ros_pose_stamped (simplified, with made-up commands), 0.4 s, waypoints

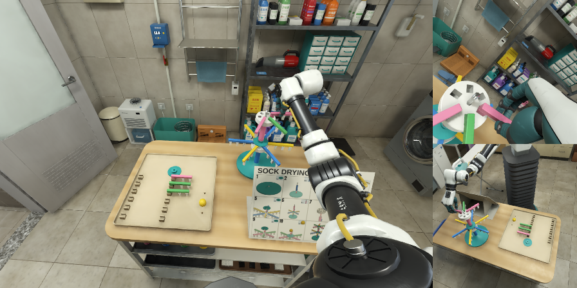R 528 -633 342, 6 -6 -100, 87 -49 8, 6, tips 15 36 124, 24 57 126, 7 57 125, -10 43 56, -22 42 51. Base. Head -30 42. Camera 65 -48 790, 64 -37 -67, -50 -87 0
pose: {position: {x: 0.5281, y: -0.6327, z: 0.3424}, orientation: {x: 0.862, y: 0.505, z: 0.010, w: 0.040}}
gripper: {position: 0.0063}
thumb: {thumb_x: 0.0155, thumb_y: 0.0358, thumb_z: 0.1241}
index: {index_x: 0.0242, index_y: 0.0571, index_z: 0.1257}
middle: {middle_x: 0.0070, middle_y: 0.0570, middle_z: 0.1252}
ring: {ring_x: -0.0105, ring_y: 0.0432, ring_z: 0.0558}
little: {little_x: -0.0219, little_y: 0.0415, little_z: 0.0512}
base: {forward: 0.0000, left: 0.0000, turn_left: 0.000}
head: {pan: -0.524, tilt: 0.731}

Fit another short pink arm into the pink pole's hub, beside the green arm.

pose: {position: {x: 0.5280, y: -0.6331, z: 0.3334}, orientation: {x: 0.864, y: 0.502, z: 0.010, w: 0.040}}
gripper: {position: 0.0000}
thumb: {thumb_x: 0.0191, thumb_y: 0.0599, thumb_z: 0.1140}
index: {index_x: 0.0210, index_y: 0.0426, index_z: 0.1199}
middle: {middle_x: 0.0055, middle_y: 0.0443, middle_z: 0.1190}
ring: {ring_x: -0.0107, ring_y: 0.0435, ring_z: 0.0555}
little: {little_x: -0.0212, little_y: 0.0406, little_z: 0.0521}
base: {forward: -0.0001, left: 0.0001, turn_left: -0.001}
